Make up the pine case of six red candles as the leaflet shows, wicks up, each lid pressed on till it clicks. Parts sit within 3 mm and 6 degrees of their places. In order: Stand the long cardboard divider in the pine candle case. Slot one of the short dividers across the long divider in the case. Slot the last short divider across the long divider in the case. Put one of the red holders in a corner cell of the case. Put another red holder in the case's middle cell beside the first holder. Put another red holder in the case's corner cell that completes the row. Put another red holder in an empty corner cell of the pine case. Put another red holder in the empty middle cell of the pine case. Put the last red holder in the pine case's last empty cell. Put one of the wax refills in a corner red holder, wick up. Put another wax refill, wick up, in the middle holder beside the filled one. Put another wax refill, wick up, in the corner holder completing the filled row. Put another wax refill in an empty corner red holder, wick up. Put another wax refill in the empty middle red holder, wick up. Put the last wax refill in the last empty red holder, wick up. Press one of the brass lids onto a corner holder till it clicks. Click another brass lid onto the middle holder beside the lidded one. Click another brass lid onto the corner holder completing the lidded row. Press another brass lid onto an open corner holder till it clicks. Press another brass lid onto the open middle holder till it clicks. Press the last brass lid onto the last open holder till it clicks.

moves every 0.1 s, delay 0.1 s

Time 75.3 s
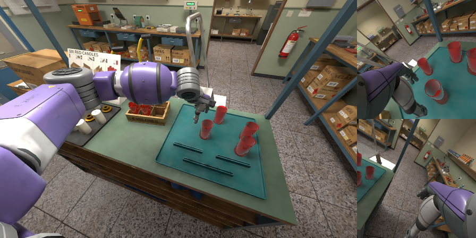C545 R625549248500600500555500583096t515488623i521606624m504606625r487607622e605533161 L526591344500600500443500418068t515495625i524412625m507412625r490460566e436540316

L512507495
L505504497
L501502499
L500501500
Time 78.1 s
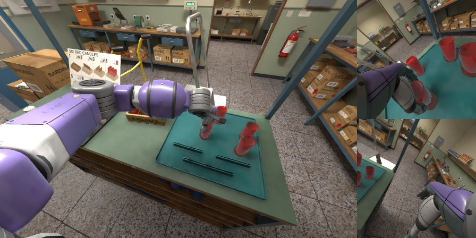C545 R625549248500600500555500583096t515488623i521606624m504606625r487607622e605533161 L533604341500600500445500417052t515488625i524422625m507421625r490460566e444548316

Lt500501500i500499500m500505500
Lt501492499i499502500m500502499
Lt501483498i499506499m499505498r500500497
Lt502475496i499511498m499508497
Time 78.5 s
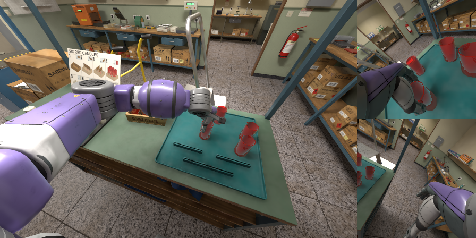C545 R625549248500600500555500583096t515488623i521606624m504606625r487607622e605533161 L533604341500600500445500417050t515489625i524423625m507424625r490460566e444548316

Lt501478496m500510497r500500497
Lt501478496i499513498m500512497r500500497
L500494501
L499485501i499512498r500500497e498489503
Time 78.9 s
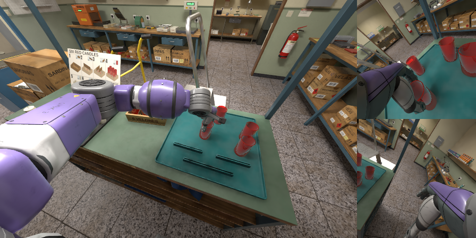C545 R625549248500600500555500583096t515488623i521606624m504606625r487607622e605533161 L533604341500600500445500417047t515485624i524423625m506423625r490460562e444548316

L491476504500501500500r500499497
L478473510500502500500
L466475516500503500500r500499497
L458480519500503500500
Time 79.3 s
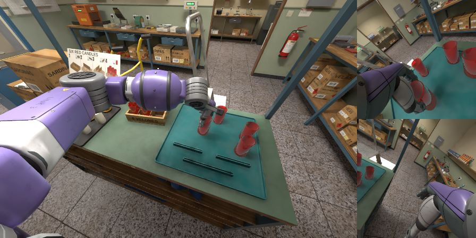C545 R625548248500600500555500583096t515488623i521606624m504606625r487607622e605533161 L528595344500600500443500418047t515486624i524424625m506424625r490459559e438542317

L453483522500503500500e458486489
L452485522500504500500r500499499e460486486
L453485522499504500500e464489485
L453484523499503500500e467490484
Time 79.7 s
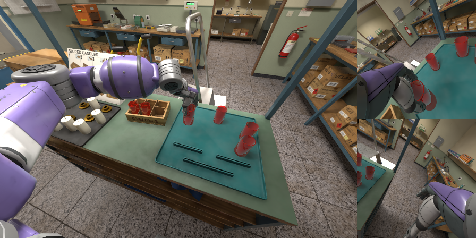C545 R625548248500600500555500583096t515488623i521606624m504606625r487607622e605533161 L510587352500600500439500421047t515486624i524424625m506424625r490458557e421536312

L453486522500503500500e471492484
L452484523500504500500e474492484
L454486521500504500500e479494486
L458486520500503500500e483495488
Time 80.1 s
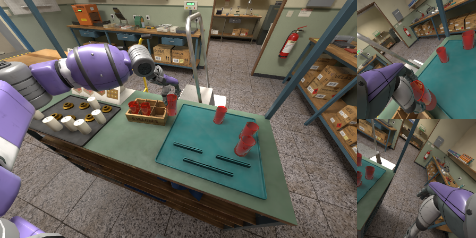C545 R625549248500600500555500583096t515488623i521606624m504606625r487607622e605534161 L489581362500600500435500424047t515486624i524424625m506424625r490458556e408533305

L466491516500502500500e488497491
L475497512
L486501507500501501500
L493502503
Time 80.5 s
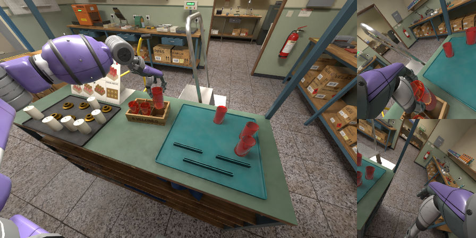C545 R625548248500600500555500583096t515488623i521606624m504606625r487607622e605533161 L474576369501600500432500426047t515486624i524424625m506424625r490458556e403531301

L498501501
hold
hold
hold
L500510500499500499500
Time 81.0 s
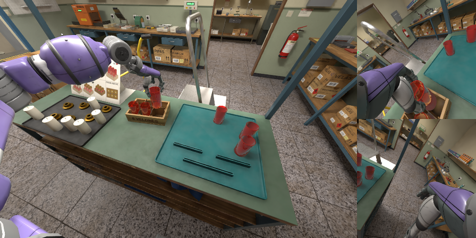C545 R625548248500600500555500583096t515488623i521606624m504606625r487607622e605533161 L472577370500600500432500427047t515486624i524424625m506424625r490458556e402532300

L500521501
L500532501499500499500
L500538500
L500540500
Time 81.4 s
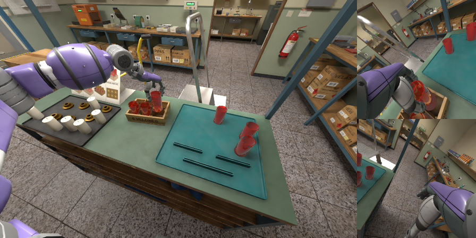C545 R625548248500600500555500583096t515488623i521606624m504606625r487607622e605533161 L472585370501600499432500427047t515486624i524424625m506424625r490458556e403534300

L500536500
L500527500
L500517500e501502500
L500508500
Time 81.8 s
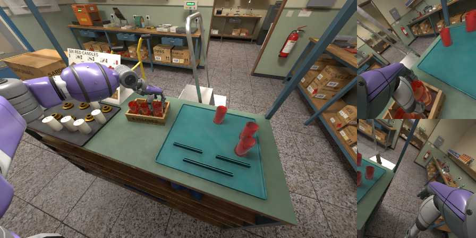C545 R625548248500600500555500583096t515488623i521606624m504606625r487607622e605533161 L472600370501600498432499427047t515486624i524424625m506424625r490458556e404540301

L500503500
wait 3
Lt500489499i499506499m500505499
Lt500501500i500501500m500501500
Li500499500m500499500
Lt500501500i500498500m500498500
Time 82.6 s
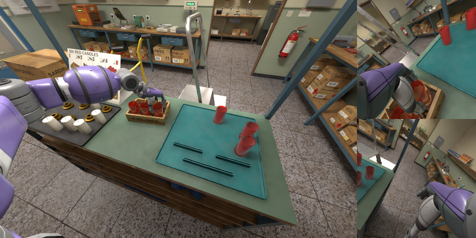C545 R625549248500600500555500583096t515488623i521606624m504606625r487607622e605533161 L472602370501600499432500427049t515488624i524424625m506423625r490458556e404540301

Lt500501500i500497500m500497500
Lt500502500i500497500m500497500
Lt500507500i500491500m500491500r500501504
L500500500i500491500m500491500r500501505
Lr500501506
Lr500501506
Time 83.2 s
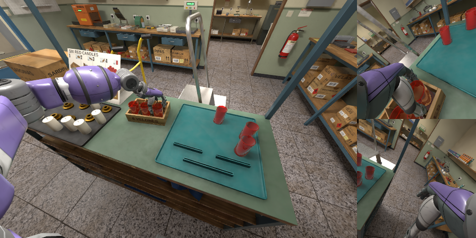C545 R625549248500600500555500583096t515488623i521606624m504606625r487607622e605533161 L472602370501600498432500427064t515493624i524414625m506414625r490459559e404540301

hold
Lr500501503
L500495500t500499500
L500485500r500500501
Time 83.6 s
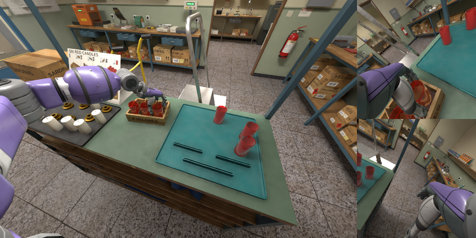C545 R625549248500600500555500583096t515488623i521606624m504606625r487607622e605533161 L472602370501600498432500427069t515495624i524412625m506412625r490460565e404540301

L504474500
L513467499500498500500
L526472499500496500500
L540487498500495500500
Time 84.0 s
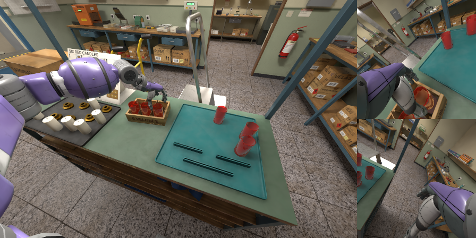C545 R625549248500600500555500583096t515488623i521606624m504606625r487607622e605533161 L474592370501600499433500426068t515495624i524412625m506412625r490460566e404537301

L549497498500493500500
L553501498500492501500e535500521
L552502498500493501500e538499520
L551502498501493500500e540502518
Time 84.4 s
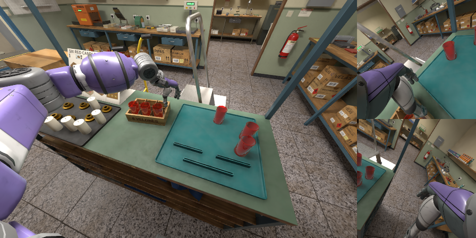C545 R625549248500600500555500583096t515488623i521606624m504606625r487607622e605533161 L494589369501600499441499420068t515495624i524412625m506412625r490460566e416537309

L551502498501493500500e542503516
L551502498500493500500e545503513
L551501498500493500500e548502510
L551501498501493500500e550502507
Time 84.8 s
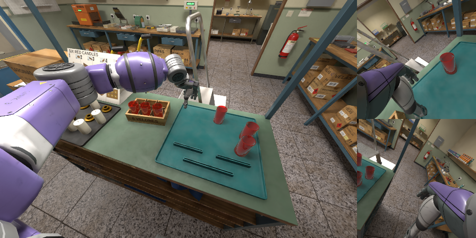C545 R625548248500600500555500583096t515488623i521606624m504606625r487607622e605533161 L516590368501600499450499414068t515495624i524412625m506412625r490460566e435537316

L551502497501493501500e552502504
L551502497501492500500e554501501
L549501498501493500500
L546502498501494500500
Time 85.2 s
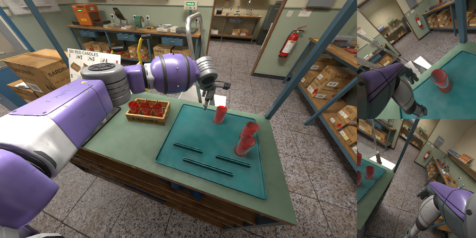C545 R625549248500600500555500583096t515488623i521606624m504606625r487607622e605533161 L539591367500600499460499408068t515495624i524412625m506412625r490460566e457538318

L537504499501495500500
L524508499501496500500
L513507500
L505504500
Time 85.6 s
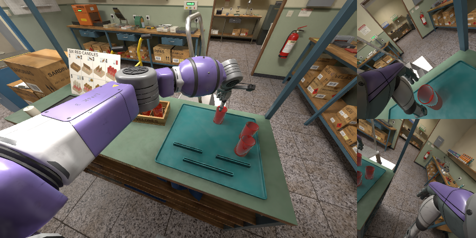C545 R625549248500600500555500583096t515488623i521606624m504606625r487607622e605533161 L554592367500600500467500406068t515495624i524412625m506412625r490460566e476539315

L502502500500500500500
hold
hold
hold
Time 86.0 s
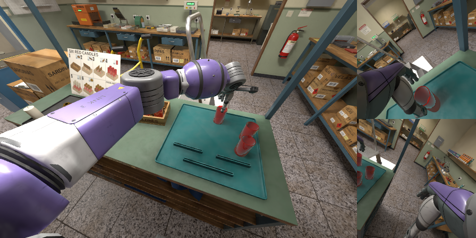C545 R625548248500600500555500583096t515488623i521606624m504606625r487607622e605533161 L556594367500600500467500405068t515495624i524412625m506412625r490460566e478540314

hold
L500506500
L500513500
L500518500
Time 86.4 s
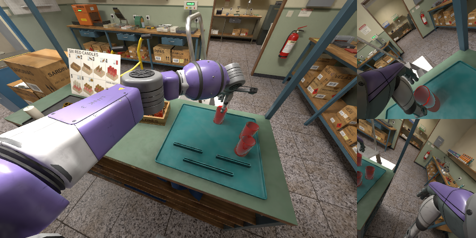C545 R625548248500600500555500583096t515488623i521606624m504606625r487607622e605533161 L556595367500600500467500405068t515495624i524412625m506412625r490460566e478540314

L500519501
L500515500
L500511500
L500505500
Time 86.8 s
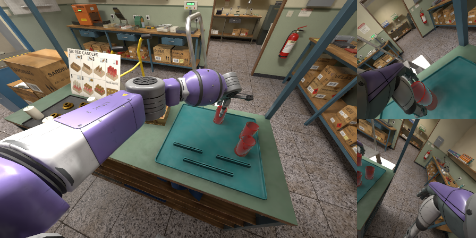C545 R625548248500600500555500583096t515488623i521606624m504606625r487607622e605533161 L556602367500600500467500405068t515495624i524412625m506412625r490460566e479544313

hold
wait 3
Lt500495500i500506500m500505500
hold
Lm500505500
